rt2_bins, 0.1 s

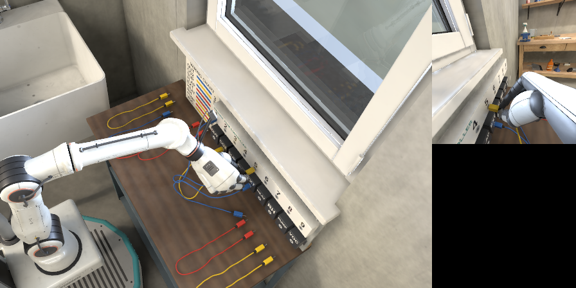R 687 -227 188, 64 -3 -77, -5 -100 0, 0, tips 20 56 177, 23 79 179, 9 62 97, -13 57 86, -30 57 77. Base. Camera 227 -631 1248, 35 43 -83, 83 -56 7

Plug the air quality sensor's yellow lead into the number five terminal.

0 129 129 128 128 128 128 255 128 128 128 128 128 128 128 128 127 128 128 127 128 128 127 128 128 128
